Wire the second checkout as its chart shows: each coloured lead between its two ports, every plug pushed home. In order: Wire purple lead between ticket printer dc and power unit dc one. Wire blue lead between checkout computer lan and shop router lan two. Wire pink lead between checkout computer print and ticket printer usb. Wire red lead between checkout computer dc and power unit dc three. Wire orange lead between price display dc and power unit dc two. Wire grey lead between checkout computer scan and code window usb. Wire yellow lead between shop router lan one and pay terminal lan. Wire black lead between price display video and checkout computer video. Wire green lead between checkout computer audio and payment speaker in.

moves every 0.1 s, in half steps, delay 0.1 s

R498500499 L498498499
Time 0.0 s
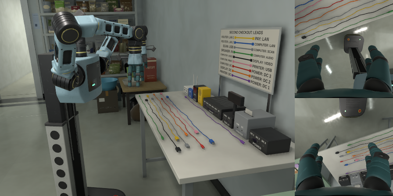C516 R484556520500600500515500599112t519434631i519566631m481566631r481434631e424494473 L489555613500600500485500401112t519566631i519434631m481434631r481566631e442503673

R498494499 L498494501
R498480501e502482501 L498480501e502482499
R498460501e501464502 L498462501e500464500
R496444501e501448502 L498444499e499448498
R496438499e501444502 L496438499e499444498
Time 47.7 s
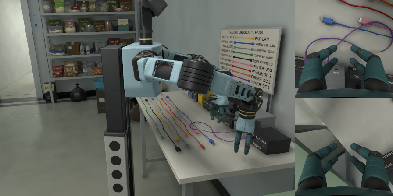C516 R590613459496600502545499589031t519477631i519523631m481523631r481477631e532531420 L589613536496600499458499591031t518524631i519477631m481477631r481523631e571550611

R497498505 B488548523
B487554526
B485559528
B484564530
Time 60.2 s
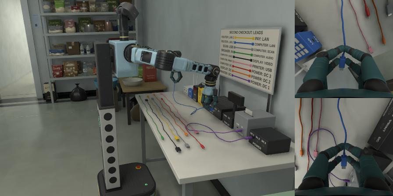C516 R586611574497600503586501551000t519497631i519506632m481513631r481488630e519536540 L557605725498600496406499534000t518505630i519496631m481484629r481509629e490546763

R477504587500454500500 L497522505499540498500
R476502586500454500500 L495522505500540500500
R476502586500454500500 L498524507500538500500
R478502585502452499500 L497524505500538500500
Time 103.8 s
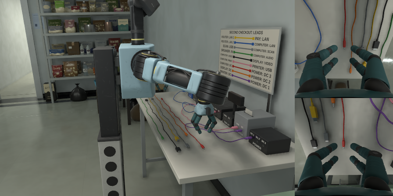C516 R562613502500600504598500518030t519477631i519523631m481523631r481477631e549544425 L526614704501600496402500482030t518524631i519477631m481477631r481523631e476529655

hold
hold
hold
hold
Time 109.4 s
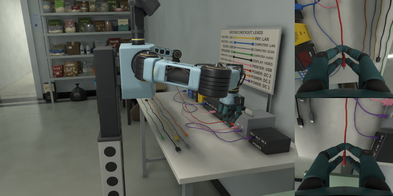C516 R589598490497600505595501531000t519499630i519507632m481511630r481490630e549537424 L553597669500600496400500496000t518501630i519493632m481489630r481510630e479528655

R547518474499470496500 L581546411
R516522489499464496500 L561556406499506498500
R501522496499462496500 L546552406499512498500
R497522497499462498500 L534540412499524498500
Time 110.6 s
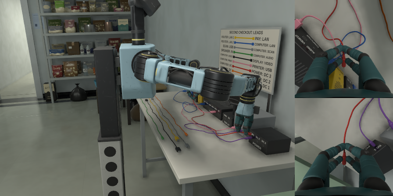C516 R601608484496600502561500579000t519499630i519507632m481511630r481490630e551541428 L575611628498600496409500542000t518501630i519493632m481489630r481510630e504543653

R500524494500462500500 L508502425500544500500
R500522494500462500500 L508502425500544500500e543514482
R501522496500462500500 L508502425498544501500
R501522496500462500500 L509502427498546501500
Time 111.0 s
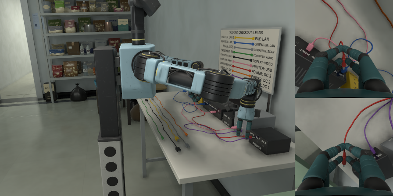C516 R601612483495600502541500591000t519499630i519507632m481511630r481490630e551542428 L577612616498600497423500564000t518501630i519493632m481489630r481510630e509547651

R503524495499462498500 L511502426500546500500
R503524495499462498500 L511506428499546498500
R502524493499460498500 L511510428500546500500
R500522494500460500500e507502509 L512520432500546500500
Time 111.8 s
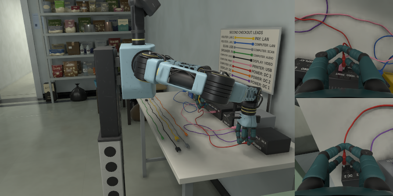C516 R603620482495600500497500600000t519499630i519507632m481511630r481490630e552544430 L582617593496600499466500594000t518501630i519493632m481489630r481510630e524553641

R504532499500476500500 L515552458500522500500
R502526499 L509538473
hold
hold
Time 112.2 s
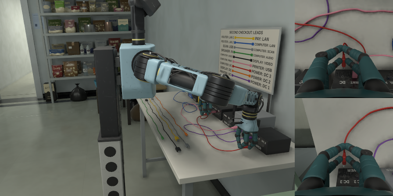C516 R604626481495600499482500598000t519499630i519507632m481511630r481490630e553546432 L584625586495600499482500598000t518501630i519493632m481489630r481510630e529558635

L498500501499500498500
L498498501
hold
hold
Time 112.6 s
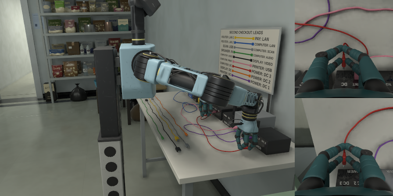C516 R604626481495600499482500598000t519499630i519507632m481511630r481490630e553547432 L585626585496600499482500598000t518501630i519493632m481489630r481510630e529558635

R522498504 L520500505e514494490
R542498509500498500500 L540500510
R553498512 L551502513
R549500511 L546502510
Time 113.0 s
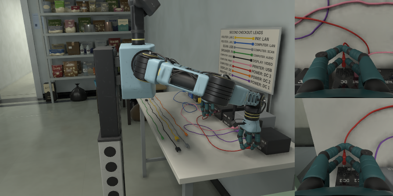C516 R608626482495600499481500598000t519499630i519507632m481511630r481490630e555547434 L588626586496600499482500598000t518501630i519493632m481489630r481510630e531558634

R537498506 L535500507
R524498504 L524498506
R517496501 L518498503
R513498503 L513498503
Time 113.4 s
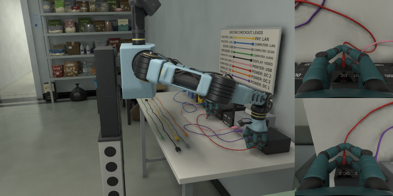C516 R614626483494600499481500598000t519499630i519507632m481511630r481490630e558548440 L595626588495600499482500598000t518501630i519493632m481489630r481510630e534558631

R509498504 L509498502
L507498502
hold
R504500501 L504500501
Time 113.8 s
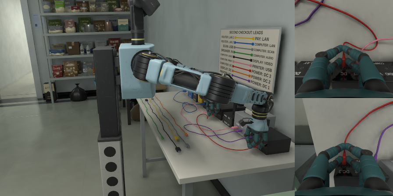C516 R615626483495600499481500598000t519499630i519507632m481511630r481490630e558548442 L596626588496600499482500598000t518501630i519493632m481489630r481510630e535558629

hold
hold
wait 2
R509498502 L509498502
R516496504 L515498502
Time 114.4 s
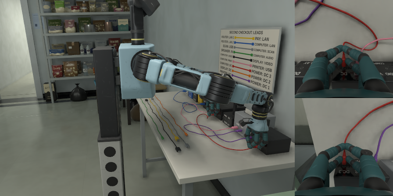C516 R616626483495600499481500598000t519499630i519507632m481511630r481490630e559548443 L596626588496600499482500598000t518501630i519493632m481489630r481510630e535558629

R522496504 L519496503
R524496504 L522496504
R526498505 L522498506
R524500506 L524500506
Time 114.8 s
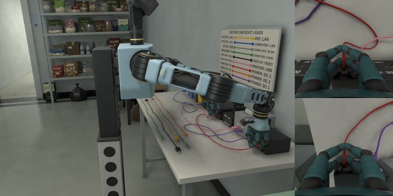C516 R617626483494600499481500598000t519499630i519507632m481512630r481490630e559549445 L597626588495600499482500598000t518501630i519493632m481489630r481510630e536558628

R520498505
hold
L518500503
hold
hold
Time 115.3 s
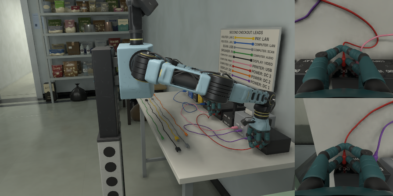C516 R618626484494600498481500598000t519499630i519507632m481511630r481490630e560549447 L598626588495600499482500598000t518501630i519493632m481489630r481510630e537558627

R507500502 L504500501
R496498499 L496500499
R494498500501500498500 L494500500
hold
hold
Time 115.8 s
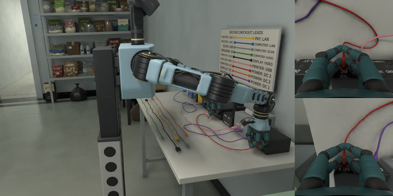C516 R617626483495600499481500598000t519499630i519507632m481511630r481490630e559548444 L598626588495600499482500598000t518501630i519493632m481489630r481510630e536558629

hold
R498498501
hold
hold
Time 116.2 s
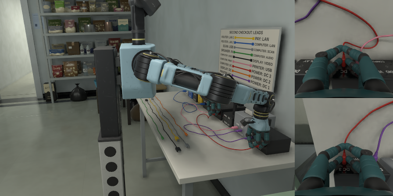C516 R617626483495600499481500598000t519499630i519507632m481511630r481490630e559548443 L597626588496600499482500598000t518501630i519493632m481489630r481510630e536558629

L496498499
L494498500
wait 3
R504498501 L501498502
R511498503 L507498502
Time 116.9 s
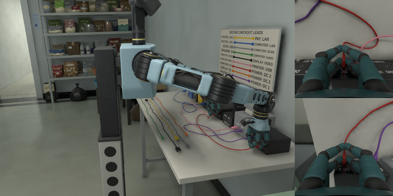C516 R617626483495600499481500598000t519499630i519507632m481511630r481490630e559548443 L597626588496600499482500598000t518501630i519493632m481489630r481510630e535558629

R518498503 L513498503
R520498505 L516498504
R520498505 L516498504
L516500504
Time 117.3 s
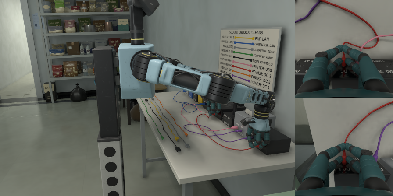C516 R618626483494600499481500598000t519499630i519507632m481511630r481490630e559549445 L598626588495600499482500598000t518501630i519493632m481489630r481510630e536558628

L516500504499500498500
hold
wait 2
R511498503 L507500502
R502498501 L498500501
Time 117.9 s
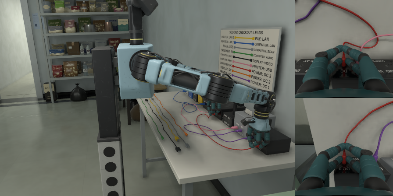C516 R618626484494600499481500598000t519499630i519507632m481511630r481490630e560549446 L598626588495600499482500598000t518501630i519493632m481489630r481510630e537558627

R501498502
hold
R502498501
L501498502
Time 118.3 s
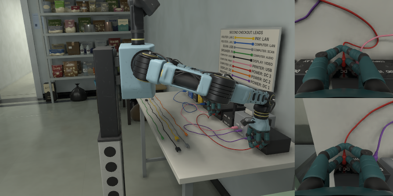C516 R617626483495600499481500598000t519499630i519507632m481511630r481490630e559549444 L598626588496600499482500598000t518501630i519493632m481489630r481510630e536558629

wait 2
R505498503t499526481i500459466m500461471r500538471 Lt501474481i500541465m500538471r500462471
R507498502t499508492i500478484m500478487r500521487 L502498501t501492492i500522484m500521487r500479487
Rt499487500i500505497m500502499r500496499 Lt500513500i500495497m500497499r500503499
R507496502t500479501i500516500m500511501r500487501 L502496501t500521501i500484499m500488501r500512501
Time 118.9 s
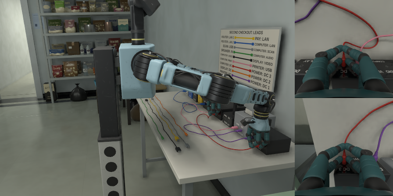C516 R617626483495600499481500598000t519498630i519507632m481512630r481490630e559549444 L598626588496600499482500598000t518502630i519493632m481489630r481511630e536558629

R504494501t500481502i500519501m500513501r500485501 Lt500522502m500487501r500514501
R500490500m500512501r500486501e502488499 L498490501t500513501m500488501r500513501
R489468497i500507500m500505500r500494500 L489468499t500504500m500495500r500506500
R478442496t500499500i500501500r500499500 L478440496m500499500r500501500
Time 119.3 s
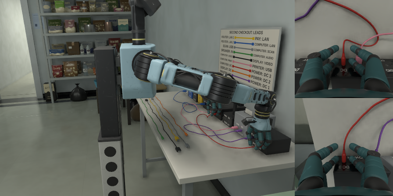C516 R619625484495600499481500598028t519478631i519522631m481522631r481477631e559548444 L598626588496600499482500598028t518524631i519479631m481478631r481522631e536557629

R460422492500504500500m500499500r500502500 L454418492t500499500
R443420491500510500500 L428412489e474466542
R437434491500522500500 L403424496
R436452495501534502500 L391442512501498502500
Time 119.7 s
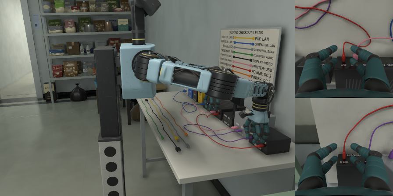C516 R614615483496600499483500598031t519477631i519523631m481524631r481476631e557543437 L593614587497600499482501598030t518523631i519477631m481476631r481524631e533554634

R439468496501544502500 L397466547501488502500
R440478502501546502500 L415484582499474504500
R439484505501548502500e479490470 L433498608499462504500
R438488509501548502500 L445504621499456502500
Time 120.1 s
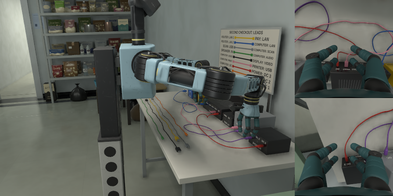C516 R604608482496600500504500600030t519477631i519523631m481523631r481477631e552540429 L576607593497600499477500597030t518523631i519477631m481477631r481523631e521549645

R439494511501548502500 L450506626501454502500
R440498515501548502500 L454508625501452502500
R440504517501546502500 L454506625501452502500
R443506520500546500500 L456506624501452502500
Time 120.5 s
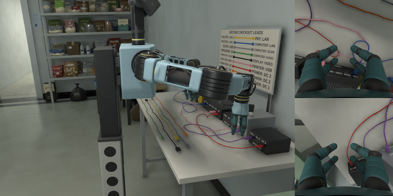C516 R594607484496600502531500595030t519477631i519523631m481523631r481477631e549539424 L568608614497600497453501588030t518523631i519477631m481477631r481523631e504543653

R444508522500546500500 L456506626502454499500
R444508522500548500500 L456506626502454499500
R444508522501548502500 L456506626502454499500
R444508522501546502500 L456506626500454500500
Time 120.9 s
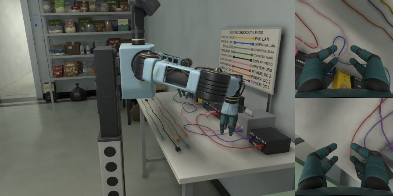C516 R585608488497600502556500583030t519477631i519523631m481523631r481477631e547540422 L561609635497600497431501572030t518523631i519477631m481477631r481523631e490535656

R446508521501546502500 L456506626501454502500
R446510521500546500500e497504497 L456506626502454501500
R446510521500548500500e500500500 L457506628502452501500
R446508521500548500500e500504500 L459506628502452499500
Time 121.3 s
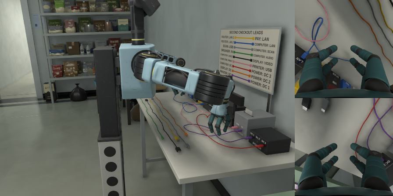C516 R576609492498600503576500565030t519477631i519523631m481523631r481477631e546542421 L554610656498600496414500551030t518523631i519477631m481477631r481523631e483530656

R445508519500546500500 L457506628502454499500
R447508519501546502500 L459506628502454499500
R449508518500546500500 L459504628502454499500
R449508518500548500500 L459504628502454499500
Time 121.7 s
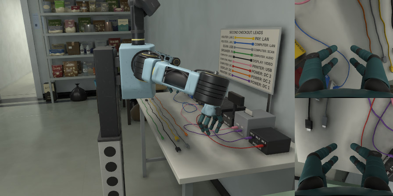C516 R567611495499600503591500542030t519477631i519523631m481523631r481477631e546543422 L547612678499600495403500526030t518523631i519477631m481477631r481523631e481529655

R447510517500546500500 L459506628502454499500
R449508516500544500500 L461506621502456501500
R463506510502532501500 L472504585502468501500
hold
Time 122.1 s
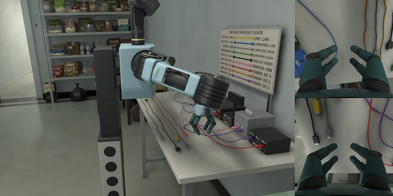C516 R558613499500600503599500517030t519477631i519523631m481523631r481477631e546545422 L541613699500600495400500499030t518523631i519477631m481477631r481523631e485533656

L495500512
R497500497
R497500497500500500500
L498498499502500499500
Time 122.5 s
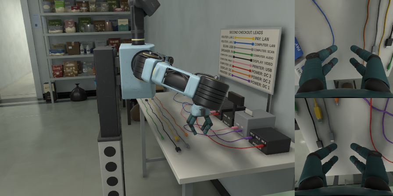C516 R556613500500600504600500509030t519477631i519523631m481523631r481477631e546546422 L539613705500600495400500492030t518523631i519477631m481477631r481523631e487535656

hold
hold
hold
hold
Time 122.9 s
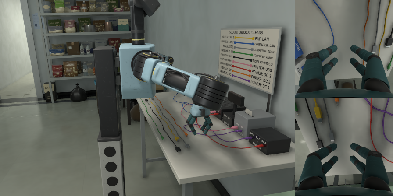C516 R556613500500600504600500509030t519477631i519523631m481523631r481477631e546546422 L539613705500600496400500492030t518523631i519477631m481477631r481523631e487534656

L499498496
R499500496 L501496496
hold
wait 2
L499498498
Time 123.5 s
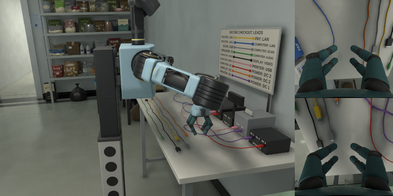C516 R556613499500600504600500509030t519477631i519523631m481523631r481477631e545546422 L539613705500600496400500492030t518523631i519477631m481477631r481523631e487534656

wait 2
B499504502
B497514506
B494527513
R495498505 B491539518
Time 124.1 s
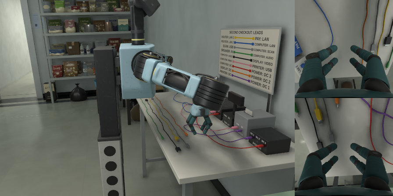C516 R556613502499600505600500510030t519477631i519523631m481523631r481477631e546546425 L537612708500600497400500490030t518523631i519477631m481477631r481523631e486534658

B489547522
B488549522
B489544520
B492533515
